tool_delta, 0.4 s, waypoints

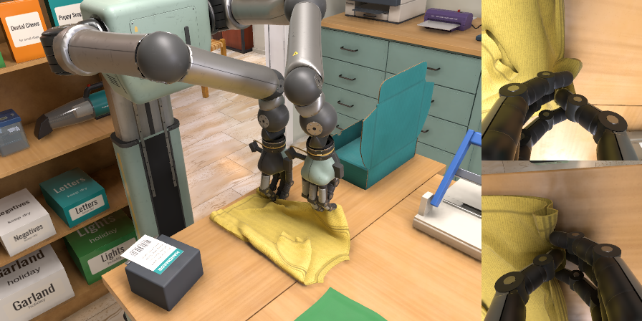R 46 683 923, -1 100 -2, 75 2 66, 0, tips 0 -7 145, 23 -3 144, 0 10 149, -23 -3 144. L 157 622 801, 11 99 9, 71 -14 69, 0, tips 0 2 143, 23 2 143, 0 -13 148, -23 3 143. Base. Camera 706, -4 52 85, 100 7 0

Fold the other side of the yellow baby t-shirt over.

R500499498499500500501t500518491i500498499m500484494r500497499 L500498500500500500501t500490495i500500500m500515495r500500500 B500500500
